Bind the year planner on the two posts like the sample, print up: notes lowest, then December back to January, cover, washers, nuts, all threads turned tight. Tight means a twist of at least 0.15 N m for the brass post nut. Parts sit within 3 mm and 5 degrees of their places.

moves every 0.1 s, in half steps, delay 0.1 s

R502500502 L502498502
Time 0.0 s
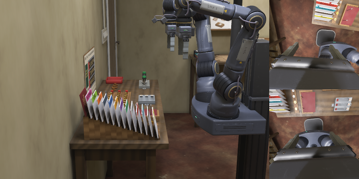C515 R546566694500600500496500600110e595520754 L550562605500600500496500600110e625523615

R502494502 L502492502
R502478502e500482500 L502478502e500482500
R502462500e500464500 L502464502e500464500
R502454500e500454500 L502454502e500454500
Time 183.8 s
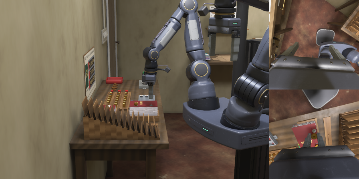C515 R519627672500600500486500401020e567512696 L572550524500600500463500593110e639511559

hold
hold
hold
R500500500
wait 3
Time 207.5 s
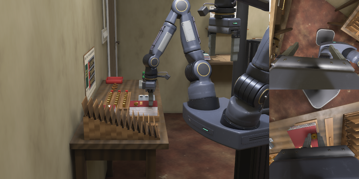C515 R519636672500600500486500401021e557513692 L572550524500600500463500593110e639511559

R502500500500590500500
R502500500500616500500
R502500500500620500500
R502500500500620500500
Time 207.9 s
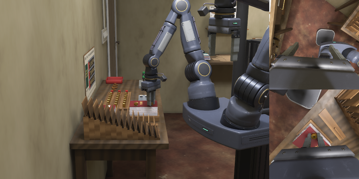C515 R519636672500600500428500431021e557512691 L572550524500600500463500593110e639511559

R502500500500618500500e499498486
R502500500500620500500
R502500500500620500500
R502500502500622500500
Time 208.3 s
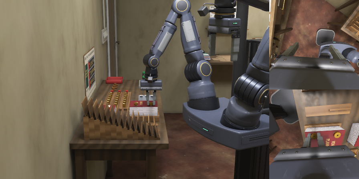C515 R519636672500600500401500512021e557512689 L572550524500600500463500593110e639511559

R502500500500618498500
R502500500500618498500
R502500500500620500500
R502500500500622500500
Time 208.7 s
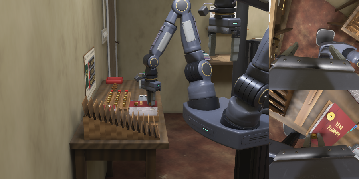C515 R519636672500600500447500585021e557512688 L572550524500600500463500593110e639511559

R502500500500618500500
R502500500500620500500
R502500500500622500500e500496478
R502500500500618500500
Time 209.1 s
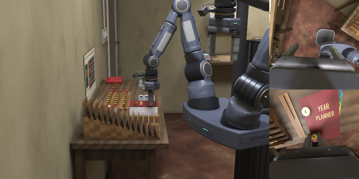C515 R519636672500600500532500595021e557511685 L572550524500600500463500593110e639511559

R502500500500620500500
R502500500500620500500
R502500500500618500500
R502500500500620500500e496496456
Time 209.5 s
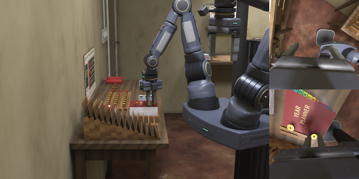C515 R519636672500600500594500535021e557510680 L572550524500600500463500593110e639511559

R502500500500620500500
R502500500500618500500
R502500500500620500500
R502500500500620498500
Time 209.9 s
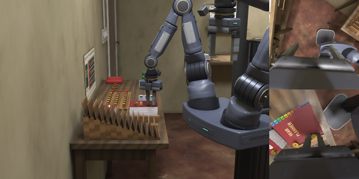C515 R519636672500600500586500449021e557509670 L572550524500600500463500593110e639511559

R502500500500618498500
R502500500500618500500
R502500502500612500500
R500500502500576500500
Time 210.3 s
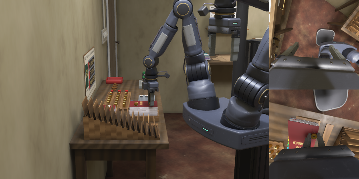C515 R519636672500600499515500401021e556511656 L572550524500600500463500593110e639511559

hold
R500500502500504500500
hold
R500500502500500500511
hold
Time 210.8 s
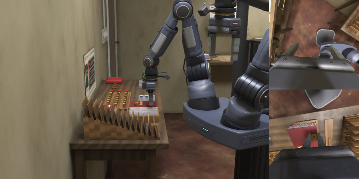C515 R519636672500600500493500400021e555512650 L572550524500600500463500593110e639511559

hold
hold
R502500500500494500500
R504500500500454500500
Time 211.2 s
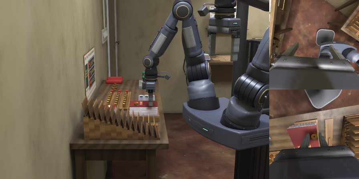C515 R518637672500600500493500400032e555512650 L572550524500600500463500593110e639511559

R504500500500410500500e507488556
R502498502500386500500
R500498502500382500500
R500500502500382500500
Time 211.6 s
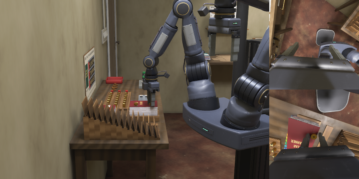C515 R519637672500600500547500412032e556510660 L572550524500600500463500593110e639511559

R502500502500380500500
R502498502500384500500
R502498500500382500500
R502500500500382500500
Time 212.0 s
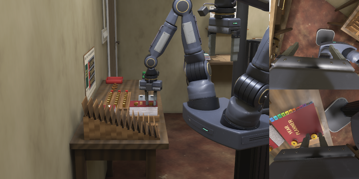C515 R519637672500600500598500480032e557510672 L572550524500600500463500593110e639511559

R502500502500382500500
R502500502498382500500
R502498500498384500500
R502498500500380500500
